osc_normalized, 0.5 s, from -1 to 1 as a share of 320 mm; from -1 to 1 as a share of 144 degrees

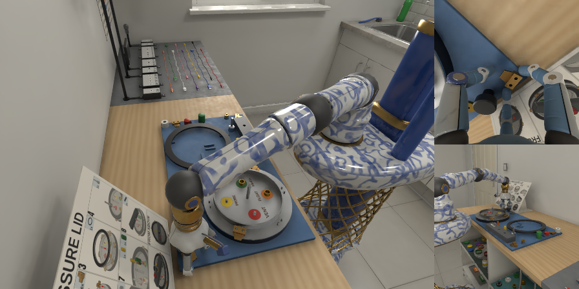R 649 278 27, 0 1 -100, 97 24 0, 49, tips 0 -33 146, 29 16 146, -28 16 146. Base. Camera 671 573 639, -20 -74 -64, -97 24 3

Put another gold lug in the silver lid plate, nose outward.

[0.000, 0.000, 0.000, 0.000, 0.000, 0.000, 0.52, 0.000, 0.020, -0.001, -0.018, -0.008, 0.000, 0.019, -0.012, 0.000, 0.000, 0.000, 0.000]
